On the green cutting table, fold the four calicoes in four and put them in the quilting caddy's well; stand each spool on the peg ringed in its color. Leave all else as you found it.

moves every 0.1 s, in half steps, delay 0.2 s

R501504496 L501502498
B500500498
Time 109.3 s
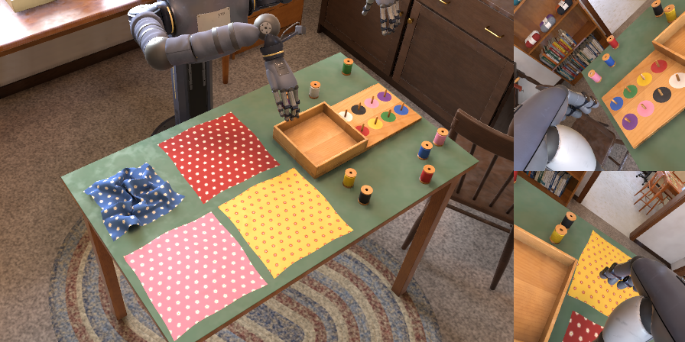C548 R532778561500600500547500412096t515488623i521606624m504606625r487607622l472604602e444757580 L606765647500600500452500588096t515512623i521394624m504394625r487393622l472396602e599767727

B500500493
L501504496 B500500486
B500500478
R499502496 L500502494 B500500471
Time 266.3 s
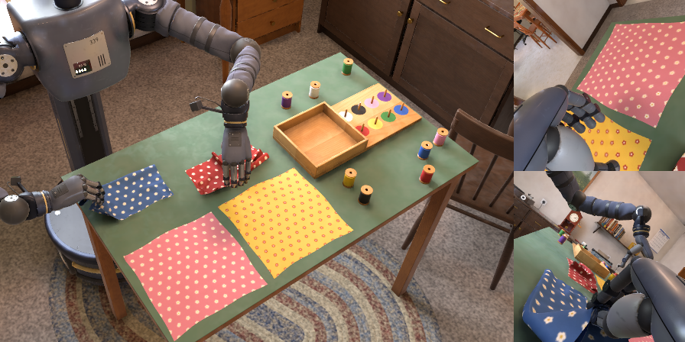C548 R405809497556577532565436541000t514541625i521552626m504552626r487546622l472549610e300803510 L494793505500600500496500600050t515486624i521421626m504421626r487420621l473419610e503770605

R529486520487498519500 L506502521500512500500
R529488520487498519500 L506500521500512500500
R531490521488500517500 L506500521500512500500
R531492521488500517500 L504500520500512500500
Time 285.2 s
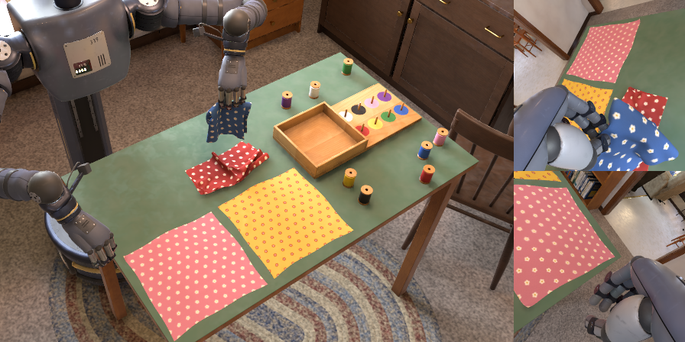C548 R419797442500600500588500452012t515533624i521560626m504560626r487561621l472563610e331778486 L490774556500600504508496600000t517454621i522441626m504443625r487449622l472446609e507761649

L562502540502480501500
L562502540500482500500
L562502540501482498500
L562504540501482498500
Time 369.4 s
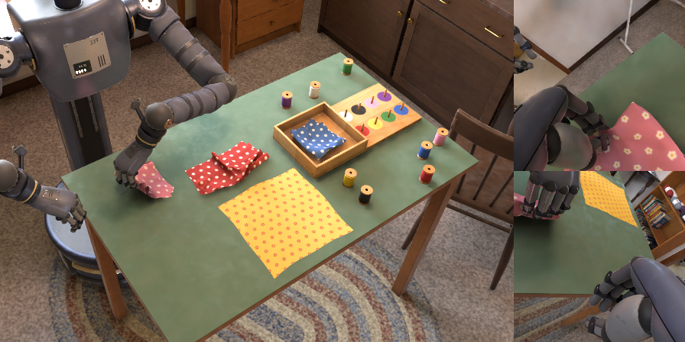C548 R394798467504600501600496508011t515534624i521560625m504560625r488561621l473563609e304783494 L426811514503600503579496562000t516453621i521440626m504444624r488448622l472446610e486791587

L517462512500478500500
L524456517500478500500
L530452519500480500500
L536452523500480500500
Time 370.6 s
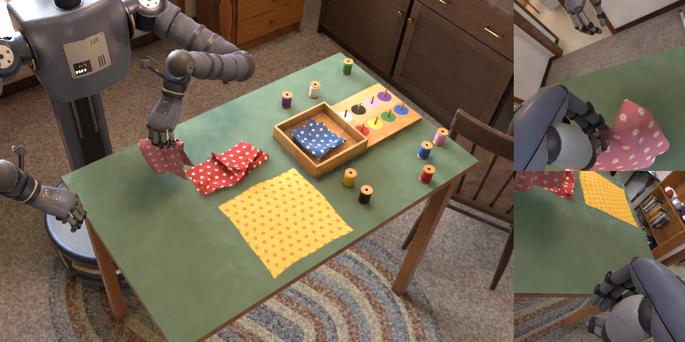C548 R394798467504600501600496508011t515534624i521560625m504560625r488561621l473563609e304783494 L448784528501600503541497591000t516453621i521440626m504444624r488448622l472446610e499779600

L557482537501480498500
L559484537501478498500
L560486535500478500500
L560490535502478501500
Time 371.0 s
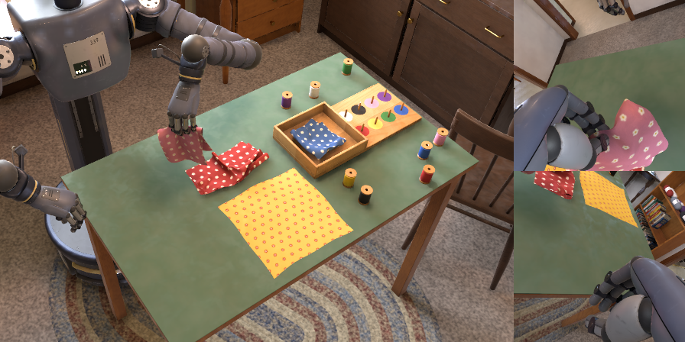C548 R394798467504600501600496508011t515534624i521560625m504560625r488561621l473563609e304783494 L459780535501600504528496596000t516453621i521440626m504444624r488448622l472446610e504776611

L562492536502480501500
L561492538500480500500
L561492538500478500500
L559494537503478499500
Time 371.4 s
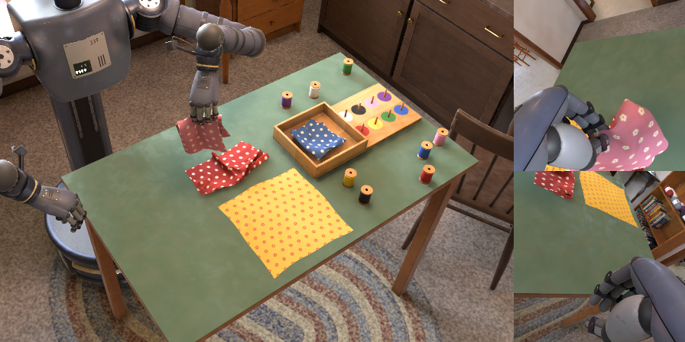C548 R394798467504600501600496508011t515534624i521560625m504560625r488561621l473563609e304783494 L472777543500600504513496599000t516453621i521440626m504444624r488448622l472446610e507773623

L561496538503478499500
L561496538500478500500
L561498538500478500500
L561498538501480498500
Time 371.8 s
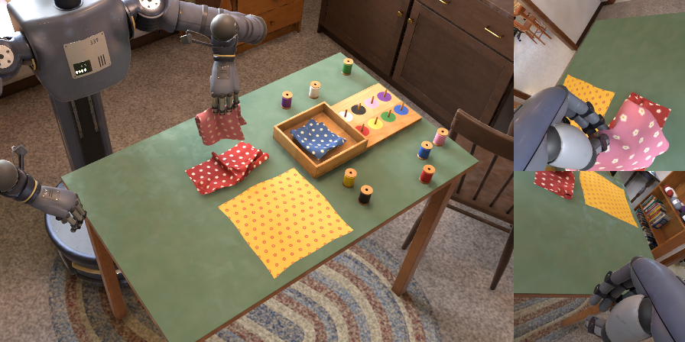C548 R394798467504600501600496508011t515534624i521560625m504560625r488561621l473563609e304783494 L486775552499600505495495600000t516453621i521440626m504444624r488448622l472446610e507770636

L561500538501480498500
L561500538500478500500
L561500538500478500500
L561500538500478500500
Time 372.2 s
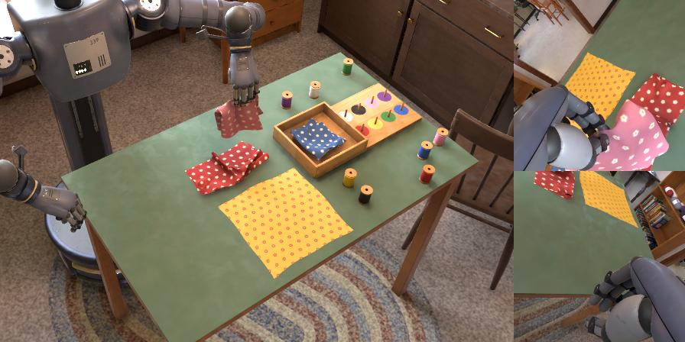C548 R394798467504600501600496508011t515534624i521560625m504560625r488561621l473563609e304783494 L499775560499600504479496598000t516453621i521440626m504444624r488448622l472446610e506767648

L561502538500478500500
L561502538501478498500
L559502537501480498500
L560502540502480501500
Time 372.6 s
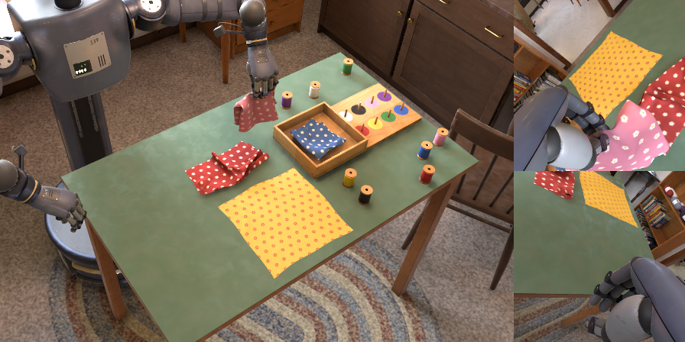C548 R394798467504600501600496508011t515534624i521560625m504560625r488561621l473563609e304783494 L511774567498600504465496594000t516453621i521440626m504443624r488448622l472446610e504763659

L560502540500478500500
L560504540500478500500m500507497
L559504537501480498500
L557504537501484498500
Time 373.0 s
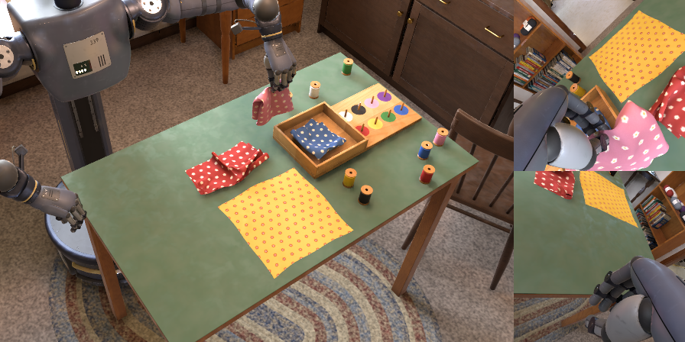C548 R394798467504600501600496508011t515534624i521560625m504560625r488561621l473563609e304783494 L523774575497600504451495587000t516453621i521440626m504443624r488448622l472446610e501758667

L553506535500488500500i499520492
L547506531500494500500
L542504527
L535502522
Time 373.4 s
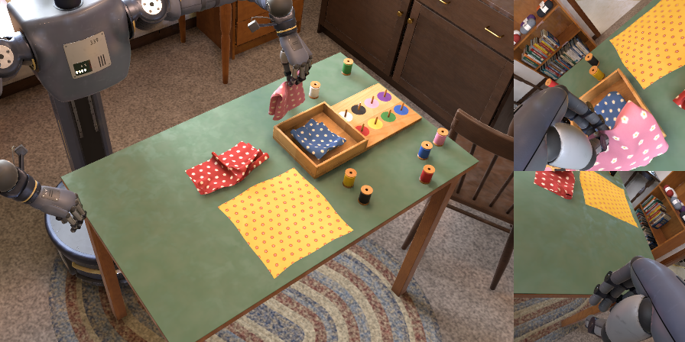C548 R394798467504600501600496508011t515534624i521560625m504560625r488561621l473563609e304783494 L536775583497600504441495581000t516453621i520440626m504444624r488448622l472446610e498754672

L529504520
L522504516
L515502512
L508502507
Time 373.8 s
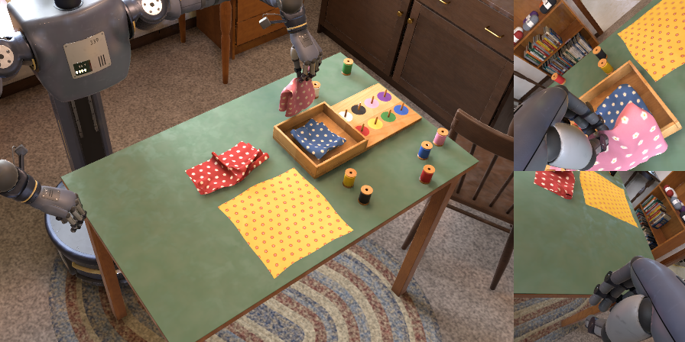C548 R394798467504600501600496508011t515534624i521560625m504560625r488561621l473563609e304783494 L544775589497600504441495580000t515453621i519440626m504444624r488448622l472446610e497752674

hold
hold
hold
hold
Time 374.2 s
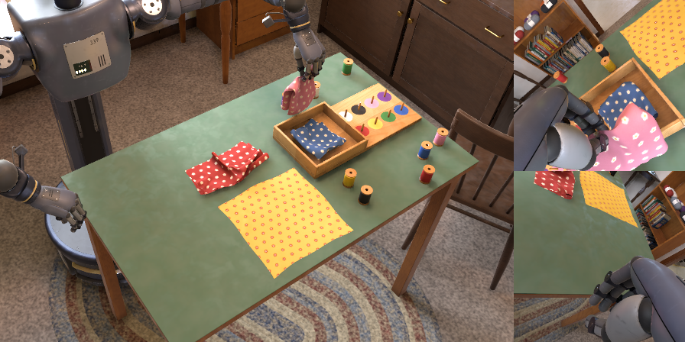C548 R394798467504600501600496508011t515534624i521560625m504560625r488561621l473563609e304783494 L546775590497600504441495580000t515453621i519440626m504444624r488448622l472446610e497752674

hold
hold
hold
L502500494498500499500
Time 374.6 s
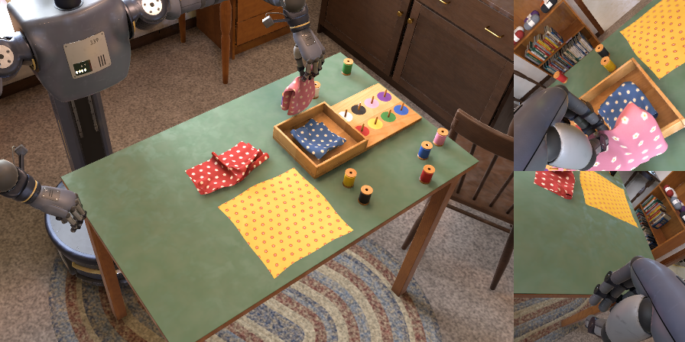C548 R394798467504600501600496508011t515534624i521560625m504560625r488561621l473563609e304783494 L546775590497600504441495580000t515453621i519440626m504444624r488448622l472446610e497752674

L506498487495500496500
L513496479493500496500
L518494472495500496500
L523494464495500496500
L529494457495500496500e525532445
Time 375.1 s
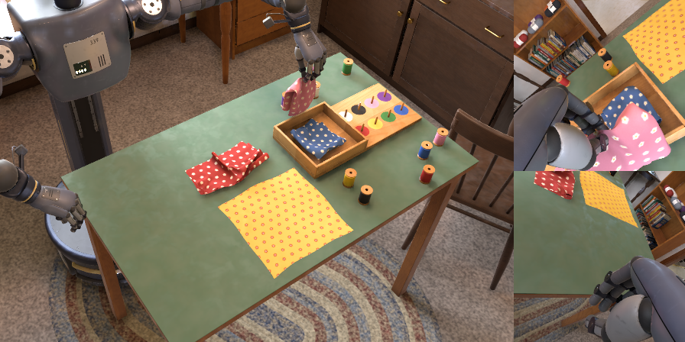C548 R394798467504600501600496508011t515534624i521560625m504560625r488561621l473563609e304783494 L547775588499600502440498580000t515453621i519440626m504444624r488448622l472446610e498753673

L530494455495500496500e521530444
L528494455494500494500e518526447
L528498455494500494500e516522448
L530498455493500496500e517514444
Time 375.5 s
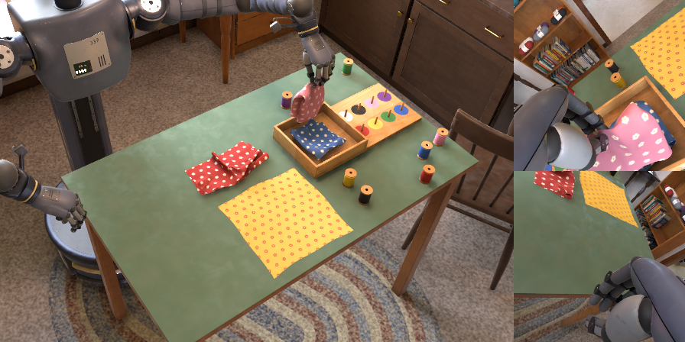C548 R394798467504600501600496508011t515534624i521560625m504560625r488561621l473563609e304783494 L552773580501600498441502580000t515453621i519440626m504444624r488448622l472446610e503761662

L530500455495500496500
L530500455496498494500
L530500455494498494500
L530502455493500496500
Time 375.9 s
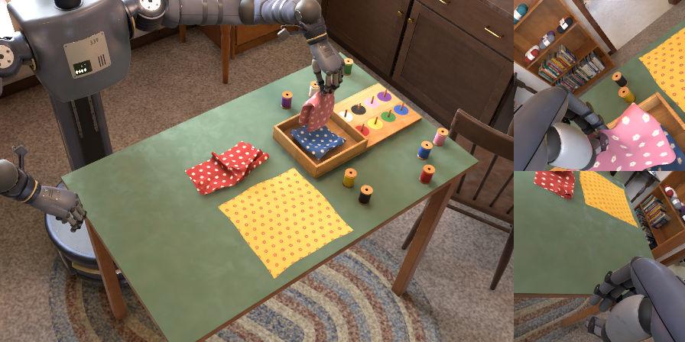C548 R394798467504600501600496508011t515534624i521560625m504560625r488561621l473563609e304783494 L560772569504600493441508580000t515453621i519440626m504444624r488448622l472446610e506765651

L530504455493500496500
L530504455494500494500
L530506455496500494500
L529510457495500496500
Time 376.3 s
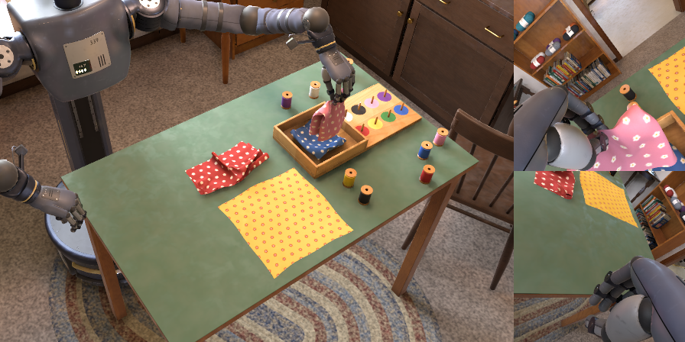C548 R394798467504600500600496508011t515534624i521560625m504560625r488561621l473563609e304783494 L566772560507599489441513580000t515453621i519440626m504444624r488448622l472446610e508766640

L526510462495500496500
L521512469
L516510478
L512514485
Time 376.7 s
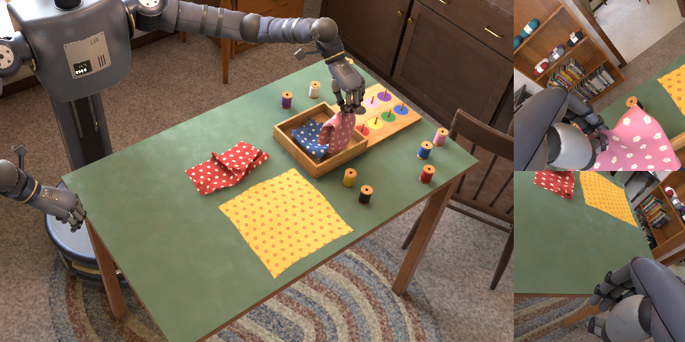C548 R394798467504600501600496508011t515534624i521560625m504560625r488561621l473563609e304783494 L573773550510598485442518579000t515453621i519440626m504444624r488448622l472446610e508767630

L504518493497500497500
L500522500495500496500
L495528509493498496500
L491532514493498496500
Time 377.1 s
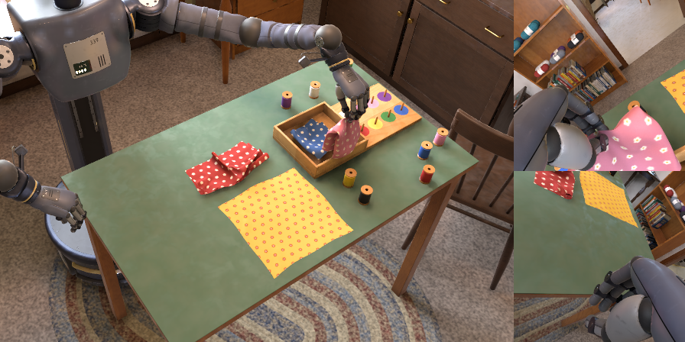C548 R394798467504600501600496508011t515534624i521560625m504560625r488561621l473563609e304783494 L576776546511598484442519579000t515453621i519440626m504444624r488448622l472446610e508767627

L487538519493500496500
L484540522493500496500
L480540527493500496500
L480538529495500496500
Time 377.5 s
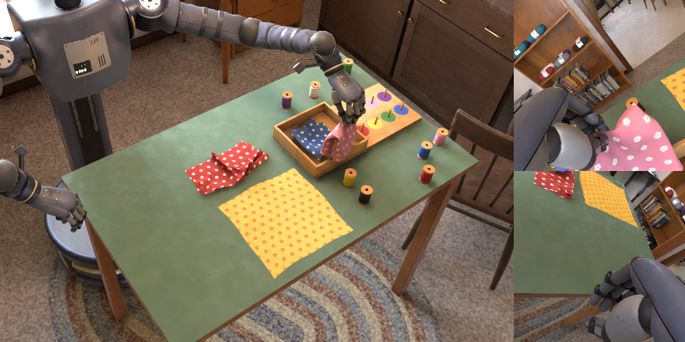C548 R394798467504600501600496508011t515534624i521560625m504560625r488561621l473563609e304783494 L574782549515597480442525578000t515453621i519440626m504444624r488448622l472446610e507772635

L479538531497500497500
L477538530496500499500e488496559
L476538532
L477534530
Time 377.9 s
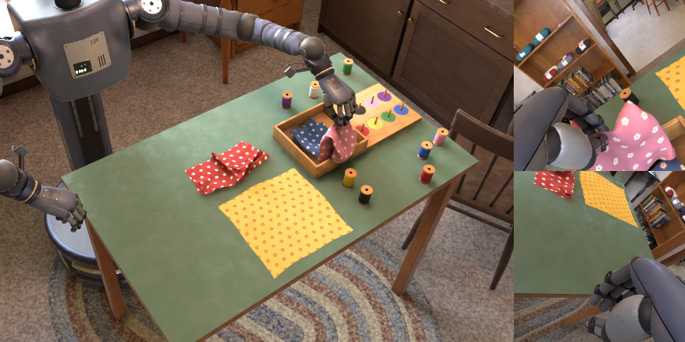C548 R394798467504600501600496508011t515534624i521560625m504560625r488561621l473563609e304783494 L571789554518596477443529577000t515453621i519440626m504444624r488448622l472446610e504776647

L485522518
hold
hold
L500502500
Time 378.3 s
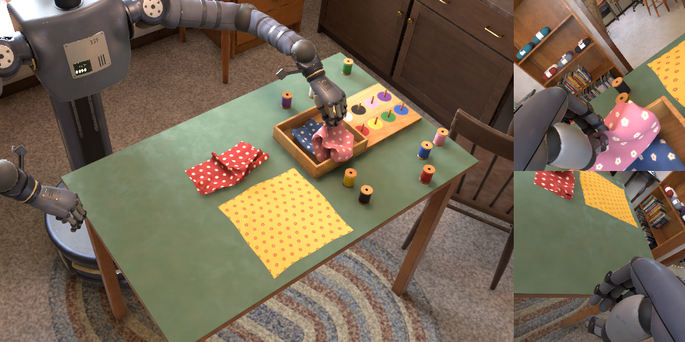C548 R394798467504600501600496508011t515534624i521560625m504560625r488561621l473563609e304783494 L566796560518595475443531576000t515453621i519440626m504444624r488448622l472446610e502774657

hold
hold
hold
hold
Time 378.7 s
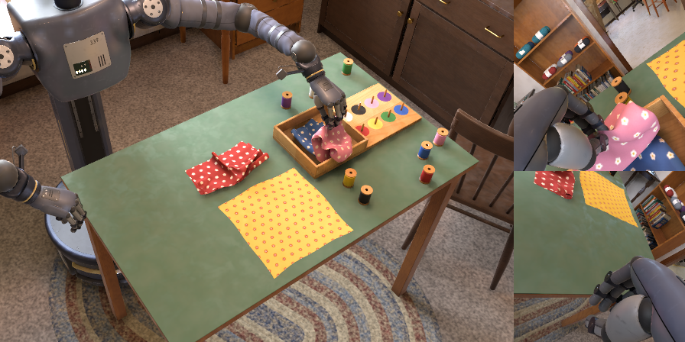C548 R394798467504600501600496508011t515534624i521560625m504560625r488561621l473563609e304783494 L566797560518595475443531576000t515453621i519440626m504444624r488448622l472446610e502774657

L499504502
L490514516
L481526530501502498500
L478532535
L476534532
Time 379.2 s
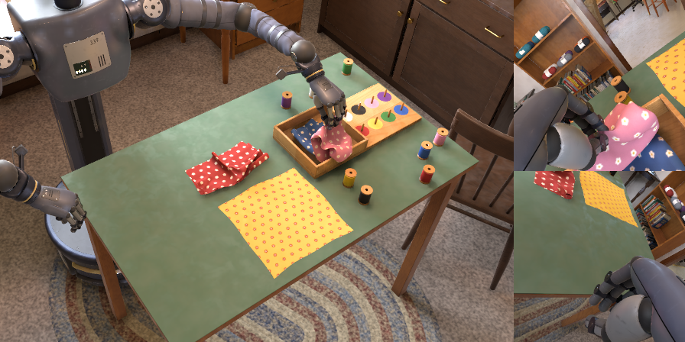C548 R394798467504600501600496508011t515534624i521560625m504560625r488561621l473563609e304783494 L565797560518595475443531576000t515453621i519440626m504444624r488448622l472446610e501773659

L477536530
L479536531
L480534529
L480532527
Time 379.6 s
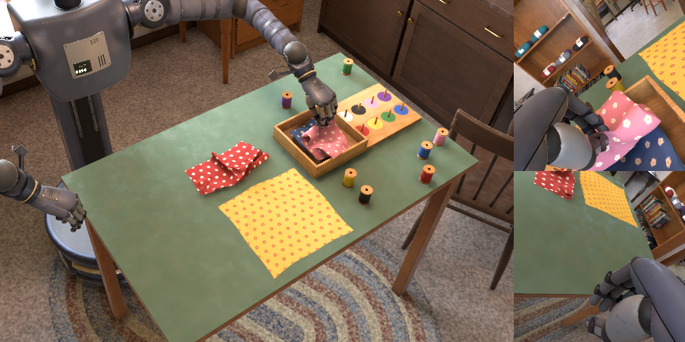C548 R394798467504600501600496508011t515534624i521560625m504560625r488561621l473563609e304783494 L561803567519595475444531577000t515453621i519440626m504444624r488448622l472446610e498767669

L481530523
L485526520
L488522517
L491518514
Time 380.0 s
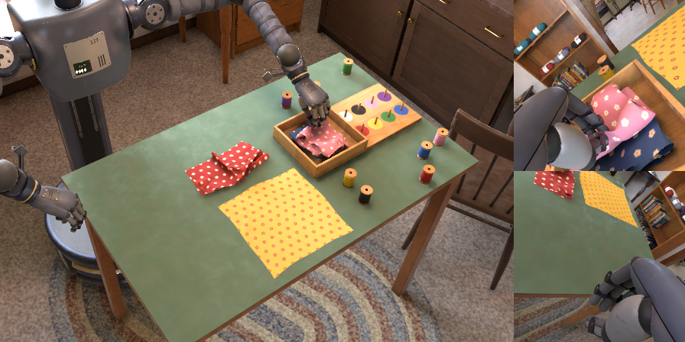C548 R394798467504600501600496508011t515534624i521560625m504560625r488561621l473563609e304783494 L556811574519595475444531577000t515453621i519440626m504444624r488448622l472446610e497759674

L493514508
L496510505
L497508501
hold
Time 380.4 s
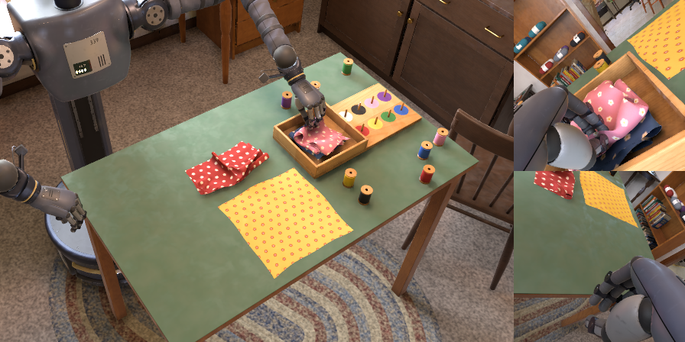C548 R394798467504600501600496508011t515534624i521560625m504560625r488561621l473563609e304783494 L554814577519595475444531577000t515453621i519440626m504444624r488448622l472446610e496754675

hold
hold
Lt503483491i501517493m501505497r500499500l500499500
Lt502497498i501509496m500500499r500494500l500494500
Lt500513503i501498499m500494501r500493500l500493500
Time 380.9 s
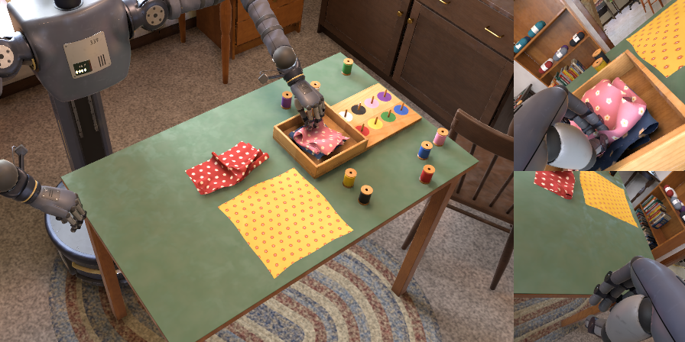C548 R394798467504600501600496508011t515534624i521560625m504560625r488561621l473563609e304783494 L554815577519595475444531577000t515453621i519440626m504443624r488448622l472446610e496754675

Lt499519503i500494499m500492501r500489500l500490500
Lt499520503i500493500m500492501r500491500l500491500
Lt500510501m500496500
Lt500503500
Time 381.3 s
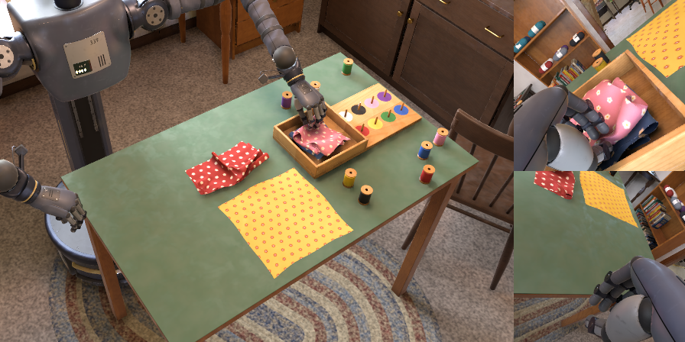C548 R394798467504600501600496508011t515534624i521560625m504560625r488561621l473563609e304783494 L554815577519595475444531577009t515463623i521439625m504438625r488440621l472438610e496754675

hold
Lt500502501
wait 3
L499502502
L497500503501500503500t500503500
L494496504503500503500
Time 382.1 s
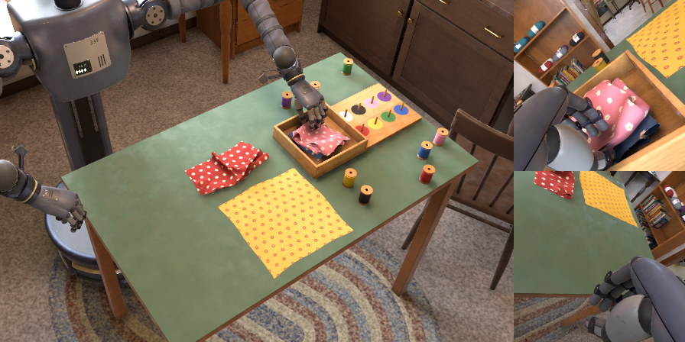C548 R394798467504600501600496508011t515534624i521560625m504560625r488561621l473563609e304783494 L554815577519595475444531577022t515471624i521434625m504434625r488434621l472432610e496754675

L490492505503500503500t500504501
L489488507505500504500t500505501
L489486509507500504500
L489482507507500504500t500506501
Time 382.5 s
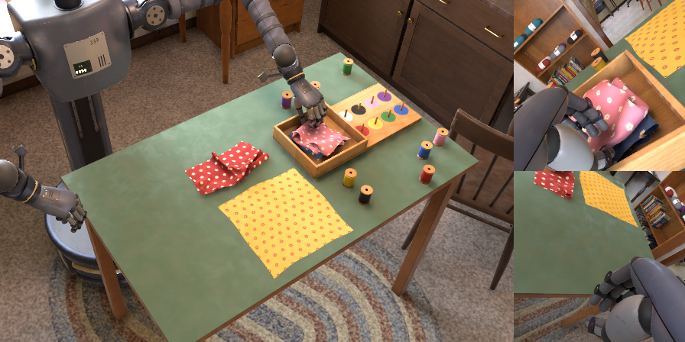C548 R394798467504600501600496508011t515534624i521560625m504560625r488561621l473563609e304783494 L553814577517596477443529577020t515470624i521434625m504434625r488434621l472432610e496752675

L488478504507500504500i500501500
L488474504507500504500
L487470502509500505500
L485466499508500507500t500499499
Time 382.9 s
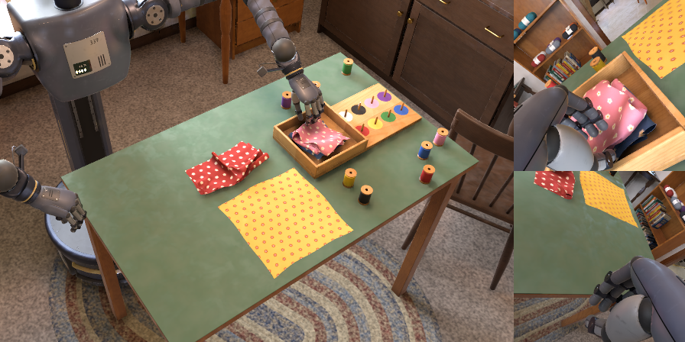C548 R394798467504600501600496508011t515534624i521560625m504560625r488561621l473563609e304783494 L550811579514597481442523578024t515473625i521434625m504434625r488434621l472432610e496749676

L484464497506500506500t500497499
L487472495505500504500
L492488497
hold
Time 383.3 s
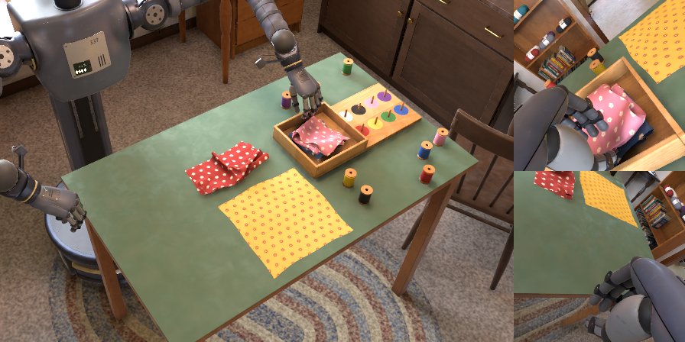C548 R394798467504600501600496508011t515534624i521560625m504560625r488561621l473563609e304783494 L547803579509599487441516580024t515473624i521435625m504434625r488434621l472432610e495746676

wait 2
L500502500
R501502498 L501502498
R503502497 L503502497 B498500500
R504502495 L504502495 B497500500
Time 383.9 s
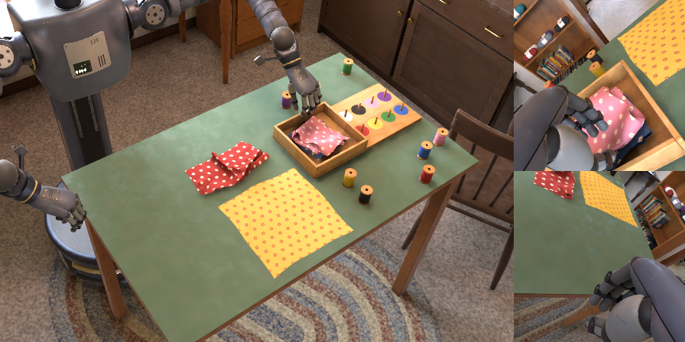C548 R394798467504600501600496508011t515534624i521560625m504560625r488561621l473563609e304783494 L546801579509599489441514580023t515472624i521435625m504434625r488434621l472432610e495747676

R504502493 L504500493 B495500500
R505502491 L507500492 B494500500
R508502488 L508504488 B493500500
R509502486 L509502486 B492500500
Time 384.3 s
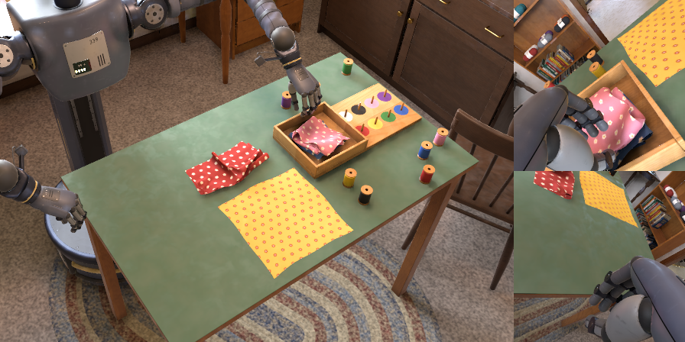C548 R395798467504600501600496508011t515534624i521560625m504560625r488561621l473563609e305783494 L546801579509599489442514580023t515472624i521435625m504434625r488434621l472432610e495751676

R512502485 L512502485 B490500500
R512502483 L514502484 B489500500
R513500481 L513502481 B488500500
R515502480 L513502479 B487500500
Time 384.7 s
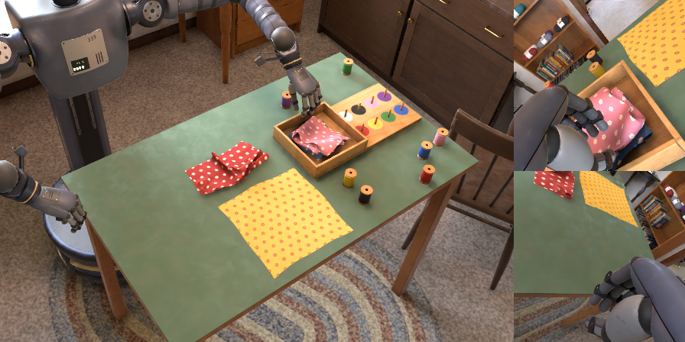C548 R395798467504600501600496508011t515534624i521560625m504560625r488561621l473563609e306784496 L546801578508599489441514580023t515472624i521435625m504434625r488434621l472432610e495761676

R518502479 L516502478 B486500500
R517502476 L519504477 B486500500
R519502477 L517502476 B485500500
R519502475 L517502474 B484500500
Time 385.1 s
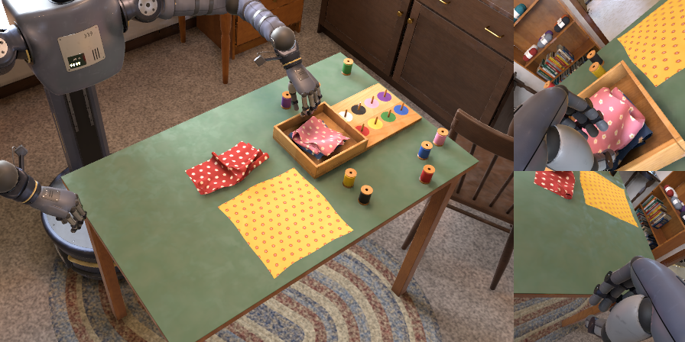C548 R394798467504600501600496508011t515534624i521560625m504560625r488561621l473563609e308784499 L546801579508599489441514580023t515472624i521435625m504434625r488434621l472432610e493770674

R519502475 L519502475 B484500501
R518500472 L520502473 B483500501
R520502473 L520502473 B483500500
R520502473 L520502473 B483500500
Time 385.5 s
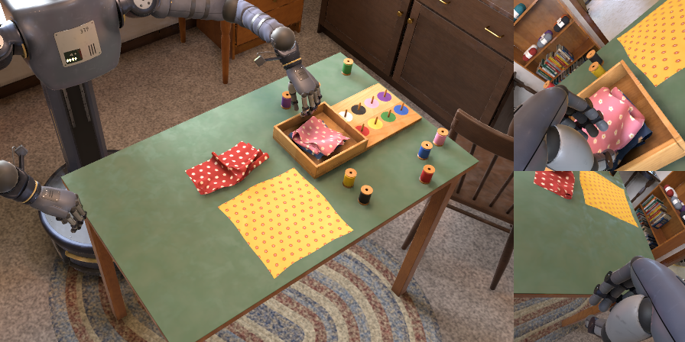C548 R394798467503600501600496508011t515534624i521560625m504560625r488561621l473563609e310783502 L546801578508599489442514580023t515472624i521435625m504434625r488434621l472432610e491776672

R520502473 L520502473 B483500500
R520502471 L520504471 B483500500
R522502474 L522502474 B483500500
R522502474 L520502473 B483500500
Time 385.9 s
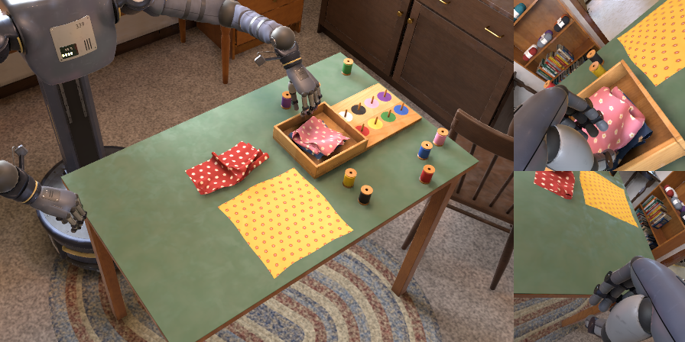C548 R395798467503600501600496509011t515534624i521560625m504560625r488561621l473563609e312782506 L546801579508599489441514580023t515472624i521435625m504434625r488434621l472432610e488779669

R521504469 L523504470 B483500500
R528508461 L528506461 B484500501
R531514458 L531514460 B486500501
R527508465 L527508471 B487500502
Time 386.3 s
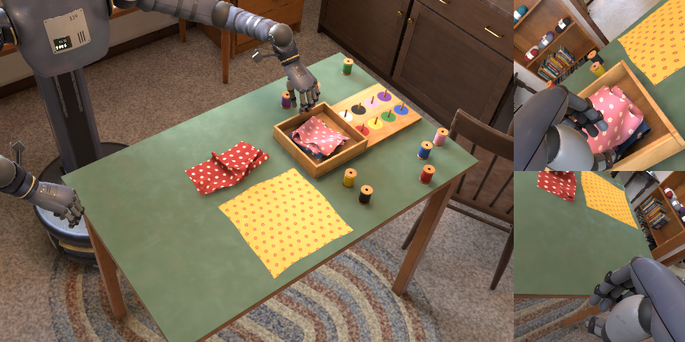C548 R393797469504600500600496508011t515534624i521560625m504560625r488561621l473563609e316779511 L545799581509599488442515580023t515472624i521435625m504434625r488434621l472432610e485781664

R521500476 L519502481 B486500502
R518500479 L517500482 B486500501
R513502475 L517504476 B487500499
R510504472 L517504470 B488500498
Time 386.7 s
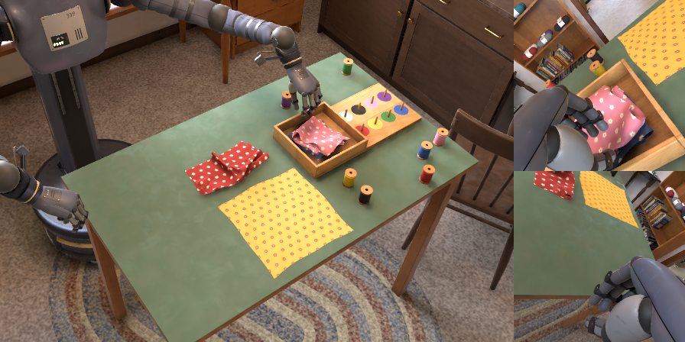C548 R396798467503600501600496509011t515534624i521560625m504560625r488561621l473563609e321776514 L546801580508599489441514580023t515472624i521435625m504434625r488434621l472432610e482780662

R511506474500502500500 L515506474 B489500498
R512504479 L513502481 B491500499
R512502483 L513502487 B492500500
R514502484 L514504490 B493500500
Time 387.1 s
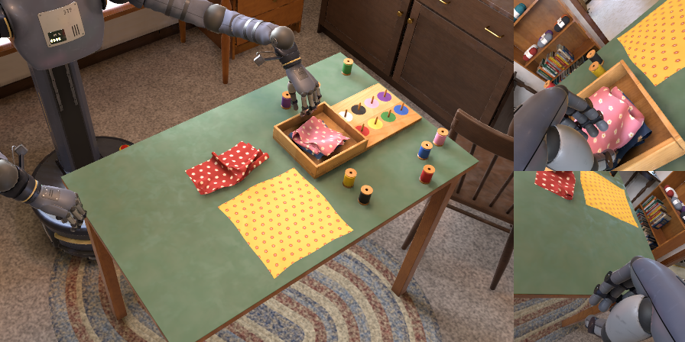C548 R394798467504600501600496508011t515534624i521560625m504560625r488561621l473563609e323772518 L546801579508599489441514580023t515472624i521435625m504434625r488434621l472432610e479779659

R514504484 L512504489 B494500500
R509504486 L511502491 B496500500
R506502489
R505502491 L506504496 B499500500
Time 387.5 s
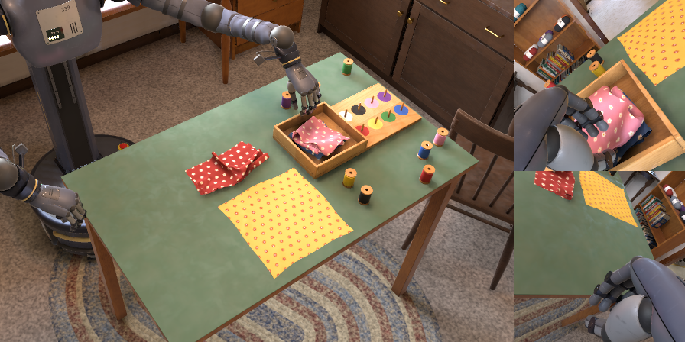C548 R394798468504600500600496508011t515534624i521560625m504560625r488561621l473563609e325770521 L546801579508599489441514580023t515472624i521435625m504434625r488434621l472432610e478778658

R505504491
hold
hold
R509504499502504501500 L500502494501504503500t500499500m500501500r500501500l500503500
